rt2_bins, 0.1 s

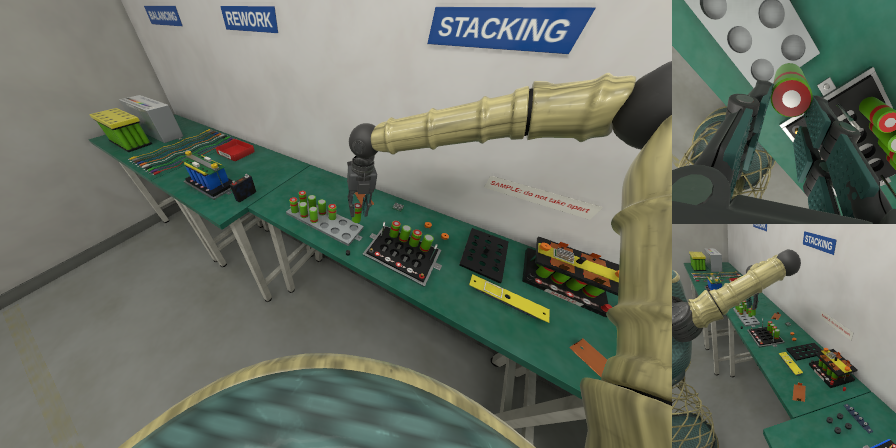R 709 34 158, 1 1 -100, 23 -97 0, 31. Camera 131 13 644, 70 12 -70, 17 -99 0

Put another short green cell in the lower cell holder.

0 125 110 135 128 128 128 204
